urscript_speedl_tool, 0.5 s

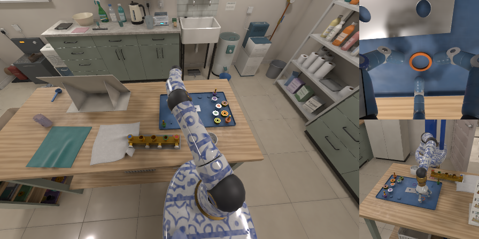R -24 697 665, -1 100 -1, -88 0 47, 48, tips 0 -32 132, 27 16 133, -27 16 133. Base. Head -4 54. Camera 1588, 0 81 59, 100 0 0

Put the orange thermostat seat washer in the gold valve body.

speedl(in_tool([-0.001, 0.000, 0.019, 0.00, 0.00, 0.00]), a=5)
rq_move(171)
set_thumb([0.000, 0.004, 0.000])
set_index([-0.002, -0.002, 0.000])
set_middle([0.001, -0.002, 0.000])
set_base([0.000, 0.000, 0.000])
set_head([0.00, 0.00])
